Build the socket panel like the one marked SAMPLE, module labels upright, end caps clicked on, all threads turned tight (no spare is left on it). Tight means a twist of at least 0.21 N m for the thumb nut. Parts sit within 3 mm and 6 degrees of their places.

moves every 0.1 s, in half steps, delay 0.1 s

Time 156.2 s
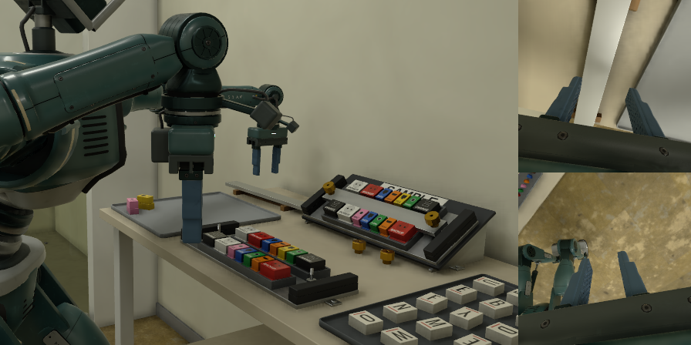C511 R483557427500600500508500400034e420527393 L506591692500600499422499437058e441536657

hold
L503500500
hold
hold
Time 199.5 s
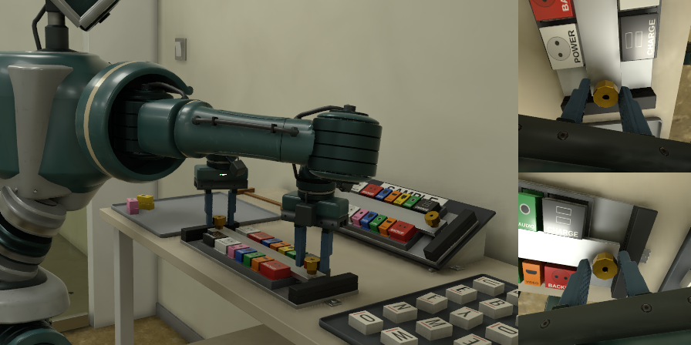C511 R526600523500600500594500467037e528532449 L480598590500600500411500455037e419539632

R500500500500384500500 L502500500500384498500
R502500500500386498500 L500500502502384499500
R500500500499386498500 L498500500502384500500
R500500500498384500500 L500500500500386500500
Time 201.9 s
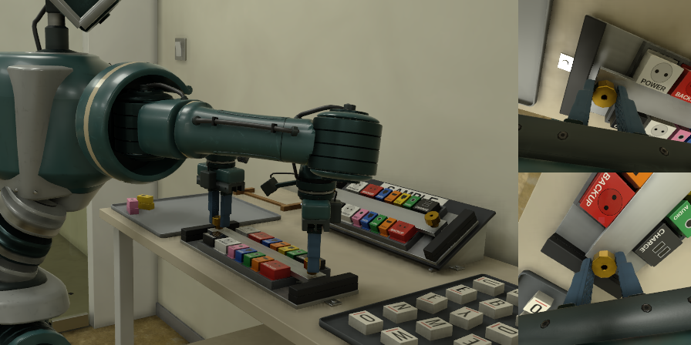C511 R526599522501600499525501597029e528531449 L480598590501600500553500415027e418540632

R497502503502616500500 L500500500498616501500
R499502504502614500500 L500500500498616501500
R499502504502616500500e500496500 L500500500498616501500e500496502
R499502504502616500500 L500500500498616501500
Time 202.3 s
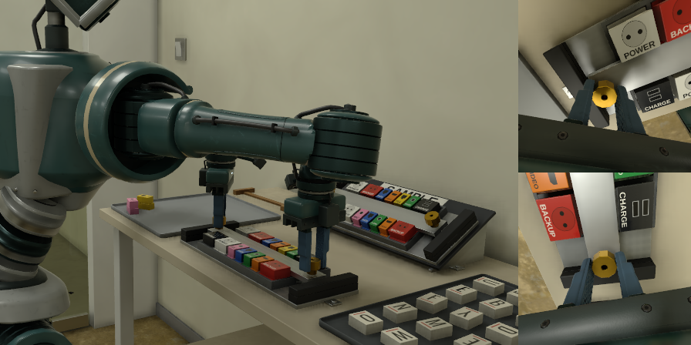C511 R526600522500600499588500547029e528532449 L480598590500600500473500404027e419539632

R499502504502616500500 L500500500498616501500
R501502504502616500500 L500500500498616501500
R501502504502616500500 L500500500498616501500
R501502504502616499500 L500500500498616501500
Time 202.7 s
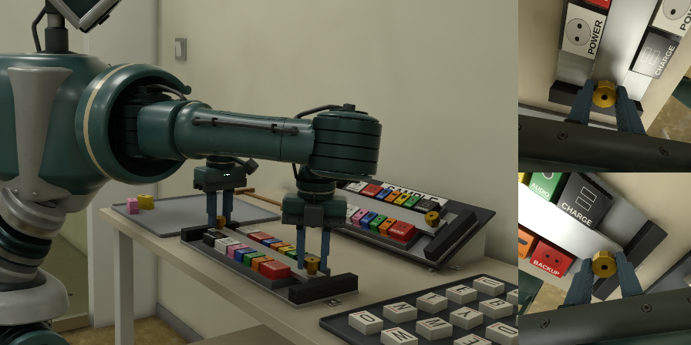C511 R526600522500600499595500467029e528532449 L480598590501600500411501454027e419538632

R501502504502616499500e502498500 L500500500498616501500
R503502505502616499500 L500500500498614501500
R503502505502616500500 L502500500498616501500
R503502503502616500500 L502500500500616502500
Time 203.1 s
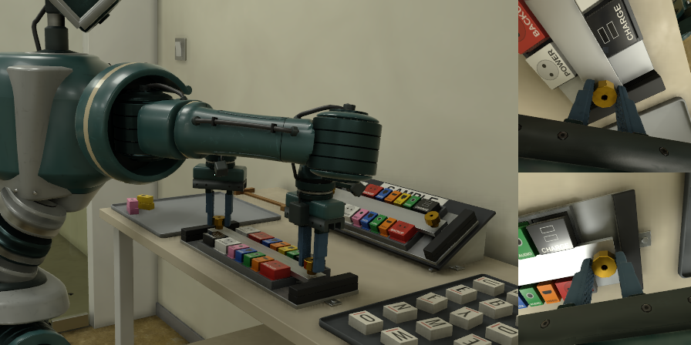C511 R525600522500600499540499408029e528532449 L480598590501600500406501534027e419537632

R503502503502614499500 L502500500500616502500
R503502503502616499500e500498498 L500500500500616502500
R503502503502616500500 L500500500500616502500
R504500501502616500500 L502500500500616502500
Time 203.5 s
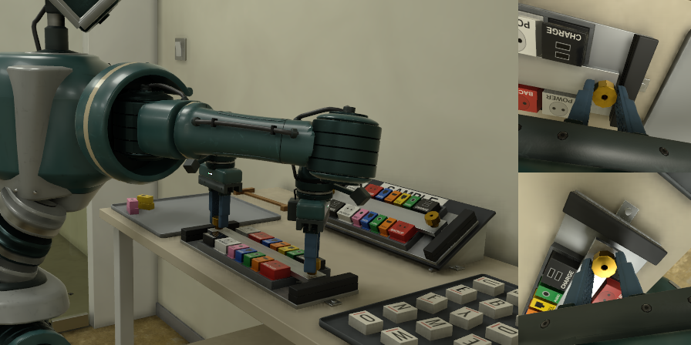C511 R525600523500600499460499408029e528532449 L480598590500600500461500592027e419536632

R504500501502616500500 L502500500500614502500
R502500500500608500500 L502500500500608502500
R502500500500570500500 L500500500500570502500
R502500500500528500500 L500500500500528500500
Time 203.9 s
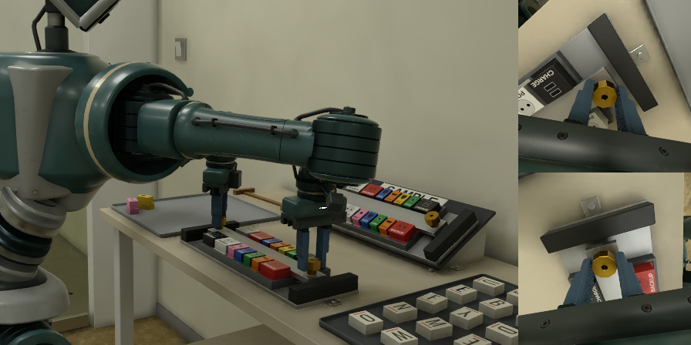C511 R526600523500600500408500462029e528533449 L480598590500600500537500593027e419535632

hold
hold
R502500499500454500510e502494500 L502500499500454500510
R502500499500408498508 L502500499500408500500
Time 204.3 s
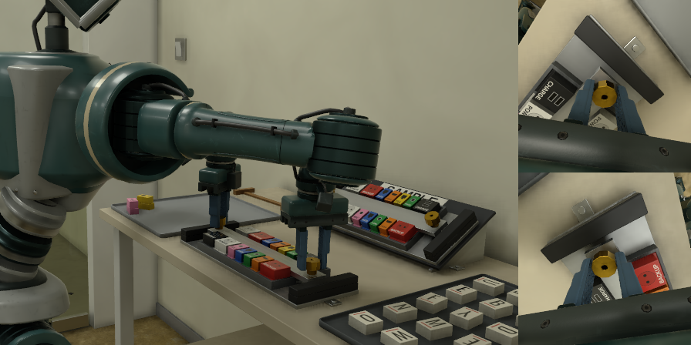C511 R526600523500600500406500465029e528533449 L480598590500600500539500592027e419535632

R500502500500386498500 L502500499500386500500
R498502500498384500500 L500500500502384500500
R498500500498384500500 L498500501502384500500
R500498500500384500500e498494500 L500502500502384499500e497496503
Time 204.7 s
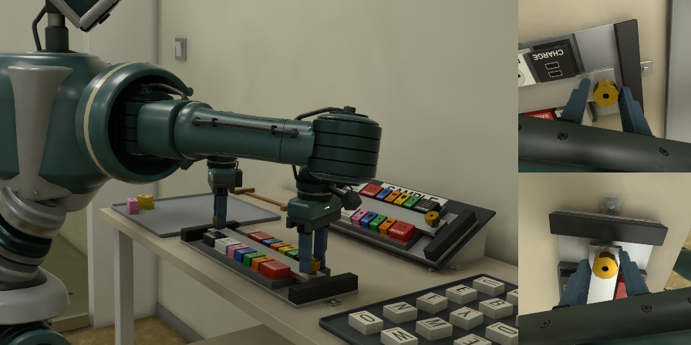C511 R526600523500600500460500408037e528533449 L480598590499600500462500592037e419537632

R500500500500384500500 L500502500500386498500
R502500500500384498500 L500500500500384498500
R500500500500384500500 L500500500500384500500
R500500500500386500500 L500500500502384500500
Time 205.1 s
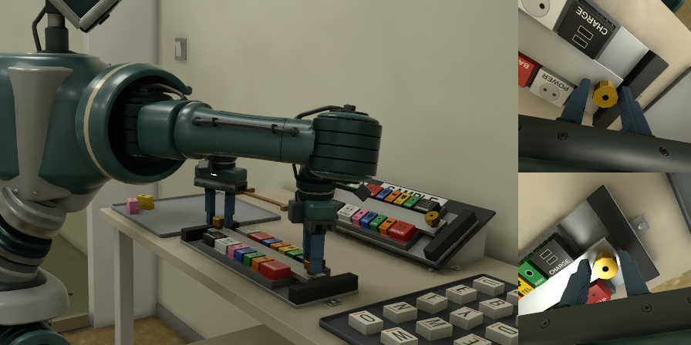C511 R526600523500600500540500408037e528532449 L480598590500600500406500535037e419537632

R500500500500386500500e502496500 L502500500502386500500
R500500500500384498500 L502500500500386498500
R500500500500384498500 L500500500500384498500
R500500500500384500500 L498500500500384500500
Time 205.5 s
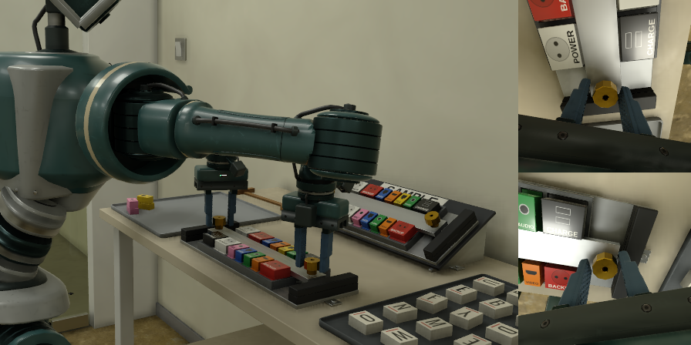C511 R526600523500600500594500467037e528532449 L481599590501600500410500455037e419538632

R500500500498384500500 L500500500502384500500
R500500500498384500500e501494502 L500500502502384500500e502504499
R500500500500384498500 L500500500502384500500
R502500500500384500500 L500498502500384498500
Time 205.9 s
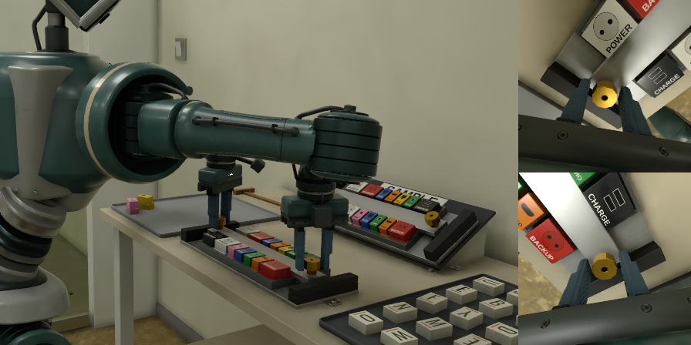C511 R526600523500600499588500547037e528531449 L480599590500600500472500404037e419539632

R500500500500386500500 L500500500500386498500
R500500500500384500500 L500500500502384500500
R500500500500384500500 L500500500502384500500
R500500500500384500500e501494502 L500500500502384500500e500502500
